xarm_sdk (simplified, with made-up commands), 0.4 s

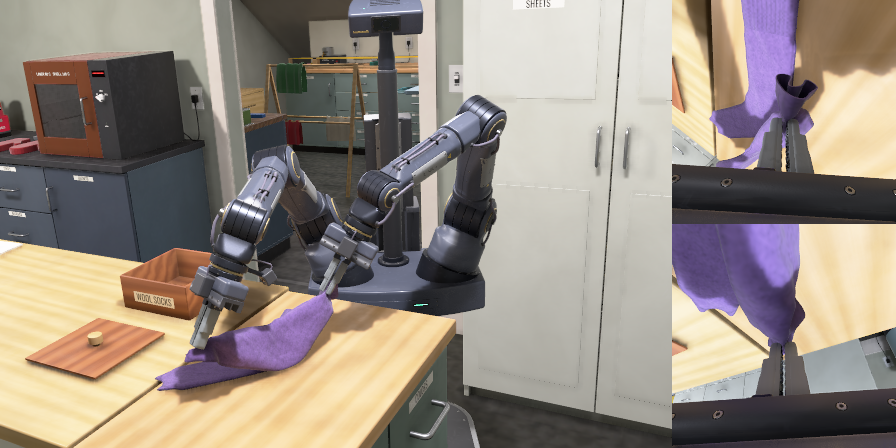R 714 -368 116, 34 -40 -85, 76 64 0, 2. L 492 -153 113, 19 -51 -84, 20 86 -48, 4. Base. Camera 1780 -55 671, -95 -5 -31, -4 100 -6
right.set_servo_cartesian([713.5, -368.1, 116.2, 179.9, 31.4, 130.1])
right.set_gripper_position(17)
left.set_servo_cartesian([491.7, -152.8, 112.6, -150.5, 15.5, 175.4])
left.set_gripper_position(28)
base.move(0.0, 0.0, 0.0)

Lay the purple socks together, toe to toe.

right.set_servo_cartesian([709.0, -379.2, 122.9, 179.6, 30.4, 130.6])
right.set_gripper_position(0)
left.set_servo_cartesian([484.7, -165.8, 119.7, -146.0, 14.0, 176.9])
left.set_gripper_position(41)
